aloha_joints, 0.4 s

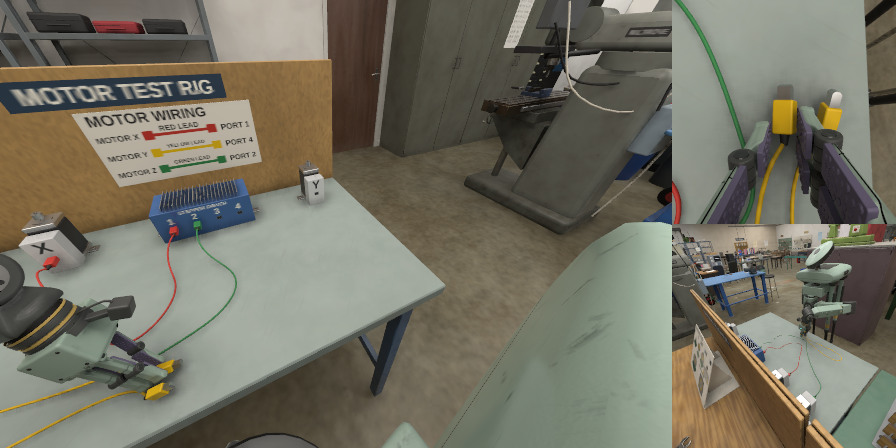R joints -87 101 78 119 53 96 67, 539 107 904, -22 -29 -93, -96 24 15, 21. Torso joints 597. Base. Camera 224 -53 1339, 62 -48 -62, -61 -79 0
[-1.523, 1.766, 1.357, 2.084, 0.925, 1.669, 1.168, 0.17, 0.597, 0.000, 0.000, 0.000]

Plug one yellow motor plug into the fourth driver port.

[-1.524, 1.763, 1.358, 2.084, 0.926, 1.669, 1.170, 0.00, 0.597, 0.000, 0.000, 0.000]
